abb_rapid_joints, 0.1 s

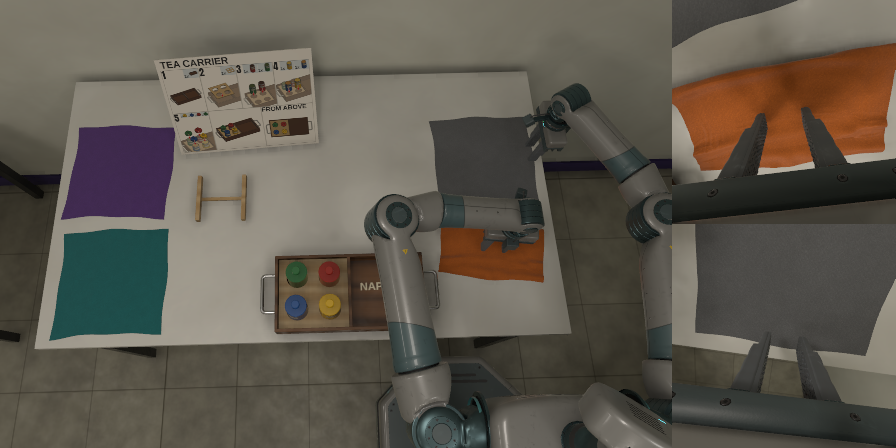R joints 92 10 -96 40 96 -88 -62, 810 -144 73, -1 0 -100, 100 2 0, 35. L joints 96 14 -104 104 93 -77 84, 533 -16 28, -1 0 -100, -9 -100 0, 47. Torso joints 635. Base. Camera 141 436 1417, 32 0 -95, -1 -100 0
T_ROB_R: MoveAbsJ [92.3,10.2,-96.3,40.1,96.2,-87.8,-61.5], vmax, fine, tool0;
T_ROB_R: g_MoveTo 35.4;
T_ROB_L: MoveAbsJ [95.9,13.8,-103.8,104.2,92.6,-76.8,84.0], vmax, fine, tool0;
T_ROB_L: g_MoveTo 47.0;
Set_torso [635.5];
Set_base [0.0,0.0,0.0];

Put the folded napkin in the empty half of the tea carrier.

T_ROB_R: MoveAbsJ [92.3,10.2,-96.4,40.2,96.0,-87.7,-61.4], vmax, fine, tool0;
T_ROB_L: MoveAbsJ [94.7,13.7,-104.4,104.0,91.2,-76.0,84.3], vmax, fine, tool0;
